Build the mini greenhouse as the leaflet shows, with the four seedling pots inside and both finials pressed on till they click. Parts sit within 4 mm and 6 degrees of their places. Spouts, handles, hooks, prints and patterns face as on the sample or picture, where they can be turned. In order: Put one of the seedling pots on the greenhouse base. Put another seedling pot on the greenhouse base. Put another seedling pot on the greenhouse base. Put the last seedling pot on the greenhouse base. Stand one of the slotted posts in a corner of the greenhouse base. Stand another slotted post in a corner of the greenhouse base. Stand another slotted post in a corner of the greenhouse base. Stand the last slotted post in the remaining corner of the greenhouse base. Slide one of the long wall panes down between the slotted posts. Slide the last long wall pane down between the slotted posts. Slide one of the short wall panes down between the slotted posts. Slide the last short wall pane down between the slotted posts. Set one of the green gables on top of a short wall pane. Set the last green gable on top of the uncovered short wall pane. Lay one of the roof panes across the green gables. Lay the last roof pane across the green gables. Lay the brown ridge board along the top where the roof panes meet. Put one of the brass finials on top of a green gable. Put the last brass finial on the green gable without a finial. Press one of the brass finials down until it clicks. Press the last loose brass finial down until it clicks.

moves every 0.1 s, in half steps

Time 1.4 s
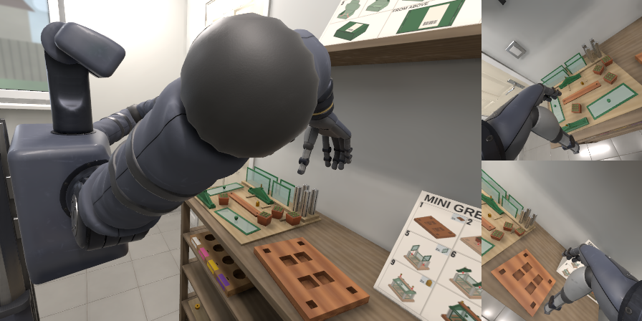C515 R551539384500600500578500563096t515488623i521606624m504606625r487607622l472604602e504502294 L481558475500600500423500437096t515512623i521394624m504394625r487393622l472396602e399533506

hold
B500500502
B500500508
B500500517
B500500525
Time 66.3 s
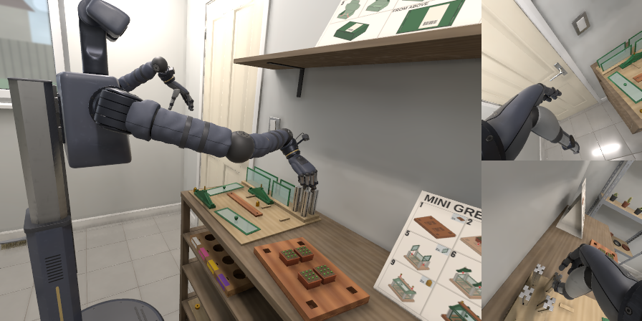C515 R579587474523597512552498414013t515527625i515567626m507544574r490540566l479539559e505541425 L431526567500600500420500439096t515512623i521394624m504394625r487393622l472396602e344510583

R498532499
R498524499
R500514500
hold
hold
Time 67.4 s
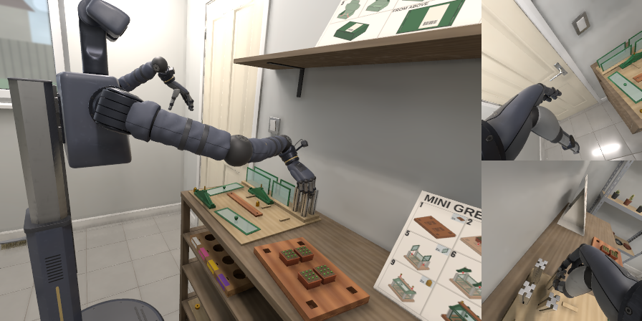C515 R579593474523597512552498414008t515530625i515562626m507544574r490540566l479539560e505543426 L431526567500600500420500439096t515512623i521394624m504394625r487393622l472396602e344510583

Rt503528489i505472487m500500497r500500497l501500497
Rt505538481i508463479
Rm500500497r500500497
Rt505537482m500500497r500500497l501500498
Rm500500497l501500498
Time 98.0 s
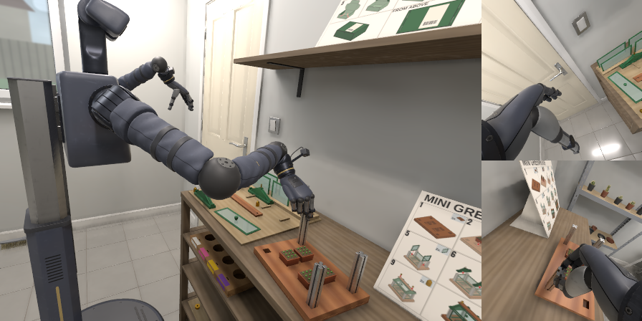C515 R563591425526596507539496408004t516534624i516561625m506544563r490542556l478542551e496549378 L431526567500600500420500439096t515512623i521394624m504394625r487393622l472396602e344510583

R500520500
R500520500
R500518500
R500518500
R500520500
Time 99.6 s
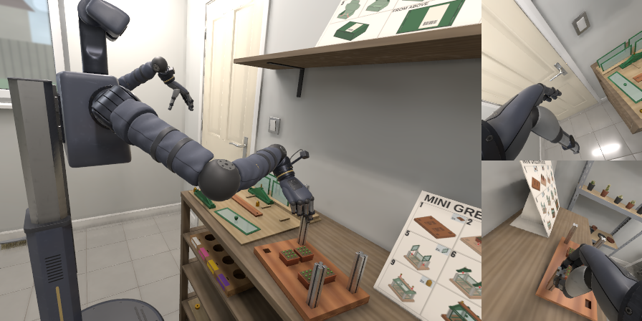C515 R563593425527596507539496408004t516534624i516561625m506544563r490542556l478542551e495550378 L431526567500600500420500439096t515512623i521394624m504394625r487393622l472396602e344510583

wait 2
Rt503522492i504478491r500501500
Rt500504499i500496499r500501500
Rt500499500i500501500r500499500
Rt499498500i499502500r500499500
Rt500497500i500503500
Rt500494500i500505500m500500502r500500501l500499501
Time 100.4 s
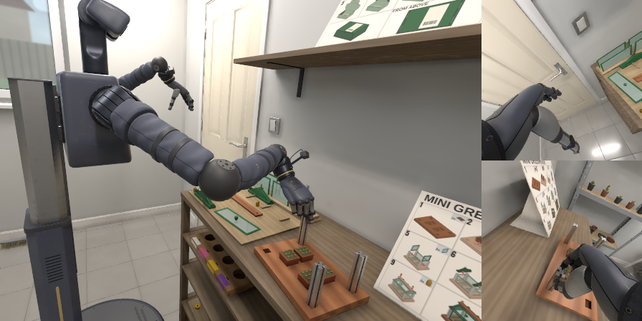C515 R563593425527596507539496408010t516530624i515565625m506544563r490541556l478542551e495550378 L431526567500600500420500439096t515512623i521394624m504394625r487393622l472396602e344510583

Rt500493500i500506500m500498504r500499504l500499503
Rt500495500i500503500m500499507l500499503
R500500500m500499507r500499507l501499506
Rm500500506l500499504
R500496500m500500502r500500504
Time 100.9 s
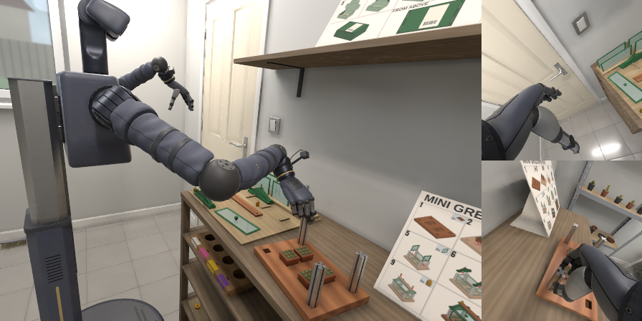C515 R563593425527596507539496408017t516524624i516569625m506543572r490540564l478540557e495550378 L431526567500600500420500439096t515512623i521394624m504394625r487393622l472396602e344510583

R498486499499500502500t499500500m500500502r500500502l500500502
R499470502499498502500m500501502r500500502
R500446509499492502500l501500502
R504436520498484504500
R510446531498476504500m500500501
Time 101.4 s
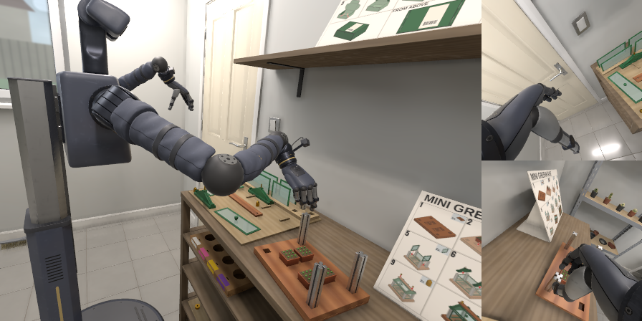C515 R564582428524597508546496412017t515524624i516569625m506544574r490540566l479540559e497547379 L431526567500600500420500439096t515512623i521394624m504394625r487393622l472396602e344510583

R514464542498470504500
R514480546498466505500
R515492549498464505500
R516500547497464503500
R514502546497464503500
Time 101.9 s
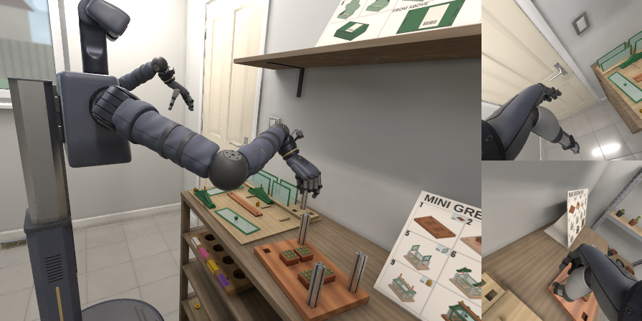C515 R567578439517598512570496429017t515524624i516569625m506543574r490540566l479540559e500545383 L431526567500600500420500439096t515512623i521394624m504394625r487393622l472396602e344510583

R514500546497466503500
R515500549497466503500e510492518
R515502549497464503500
R515502549497464503500
R513502548497464503500
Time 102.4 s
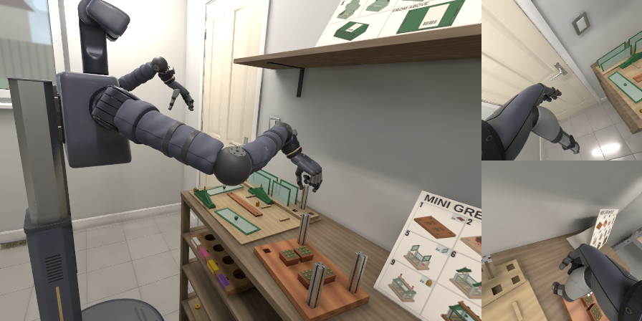C515 R572578454509599512592497460017t515524624i516569625m506543574r490540566l479540559e502544389 L431526567500600500420500439096t515512623i521394624m504394625r487393622l472396602e344510583

R513500548495464502500
R514500546495464502500
R515502549496464500500
R515502549496464500500
R513502548496464500500
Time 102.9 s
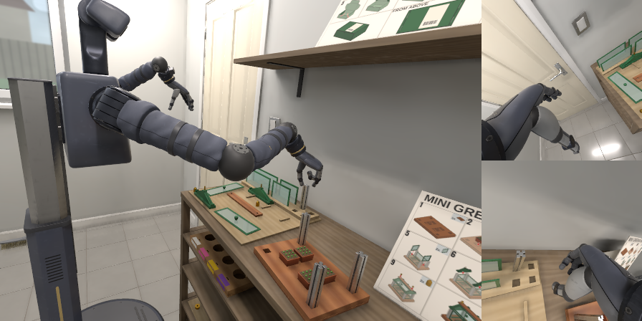C515 R576579467503600509600497494017t515524624i516569625m506543574r490540566l479540559e504544397 L431526567500600500420500439096t515512623i521394624m504394625r487393622l472396602e344510583

R513500548496466500500
R513500548496466500500
R514502550496464500500
R514502550495464498500
R513502548495464498500
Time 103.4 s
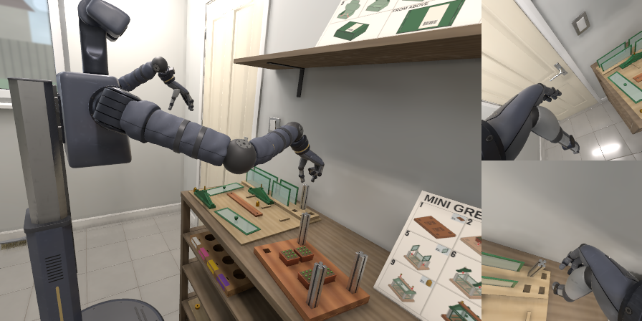C515 R579579479501600505597498525017t515524624i516569625m506543574r490540566l479540559e506543407 L431526567500600500420500439096t515512623i521394624m504394625r487393622l472396602e344510583

R512502545496466498500
R513504543496468498500
R511508538497472497500
R507516527497480497500
R504516515498488499500
